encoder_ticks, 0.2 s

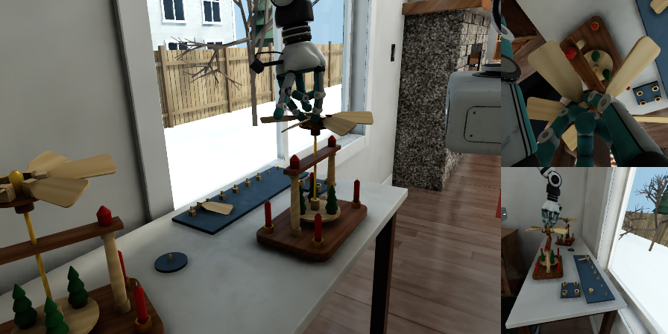R joints 3 11 127 1 51 92, 428 -17 287, -15 2 -99, -11 -99 -1, 90, tips 0 -124 123, 10 -2 149, -8 -10 124, 13 -17 93, -15 -3 151. Torso joints 744. Base. Camera 178 709 423, 46 -83 -31, -88 -47 -5
2086,2173,3493,2061,2625,3094,90,0,-124,123,10,-2,149,-8,-10,124,13,-17,93,-15,-3,151,744,0,0,2048

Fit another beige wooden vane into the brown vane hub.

2086,2173,3493,2061,2624,3094,90,0,-124,123,17,-4,150,-8,-10,124,13,-17,93,-21,-9,152,744,0,0,2048
